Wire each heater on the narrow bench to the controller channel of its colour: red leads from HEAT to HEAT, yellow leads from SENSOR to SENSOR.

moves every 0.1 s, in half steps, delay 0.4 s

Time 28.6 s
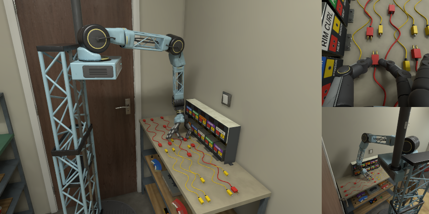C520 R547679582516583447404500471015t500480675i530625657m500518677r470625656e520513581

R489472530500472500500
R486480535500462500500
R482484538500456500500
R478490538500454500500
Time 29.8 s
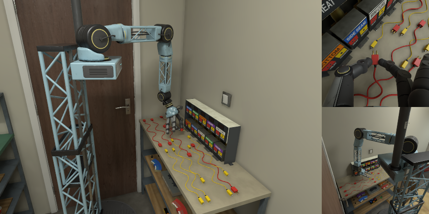C520 R538667601548584473451500413015t500480675i530625657m500518677r470625656e500495604

R485494537501454498500
R489494537503454499500
R496498538502454501500
R510500537500462500500
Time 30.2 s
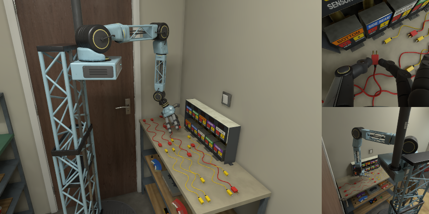C520 R535666609554584488480499402015t500480675i530625657m500518677r470625656e496494608

R519506533500470500500
R522508523502480501500e515510488
R520508513502490501500
R513504505
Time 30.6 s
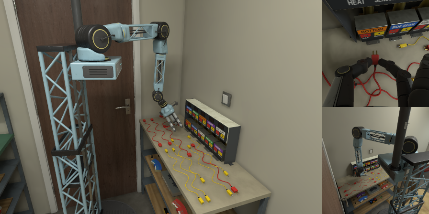C520 R534666618555583508516499401015t500480675i530625657m500518677r470625656e497493607

R508502502500498500500
R504502500
hold
R500500500
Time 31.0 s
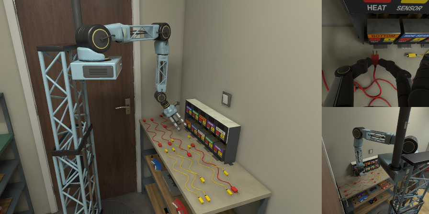C520 R538667622553584514526500403015t500480675i530625657m500518677r470625656e499494605

hold
hold
hold
R510500503
R518502505
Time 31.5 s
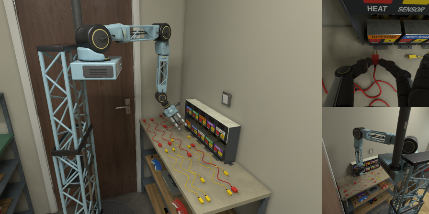C520 R538668622553583514527500404015t500480675i530625657m500518677r470625656e499495605

R522504505
R522502505
R521500507
R520500506
R521500507
